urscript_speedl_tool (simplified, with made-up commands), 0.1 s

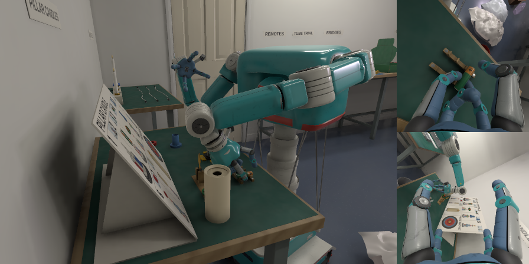R -32 100 964, 25 7 -97, -91 -31 -26, 126, tips 0 -73 123, 72 0 123, 0 72 123, -72 0 123. L 110 348 600, 53 83 18, 79 -56 25, 14, tips 0 44 123, 12 0 125, 0 17 79, -12 0 125. Camera 366, -1 34 94, 100 3 0

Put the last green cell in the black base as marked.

right: speedl(in_tool([0.000, 0.000, 0.000, 0.00, 0.00, 0.00]), a=5)
right: rq_move(0)
right: set_thumb([0.000, 0.000, 0.000])
right: set_index([0.000, 0.000, 0.000])
right: set_middle([0.000, 0.000, 0.000])
right: set_ring([0.000, 0.000, 0.000])
left: speedl(in_tool([0.001, 0.002, -0.005, 0.00, 0.00, 0.00]), a=5)
left: rq_move(227)
left: set_thumb([0.000, 0.000, 0.000])
left: set_index([0.000, 0.000, 0.000])
left: set_middle([0.000, 0.000, 0.000])
left: set_ring([0.000, 0.000, 0.000])
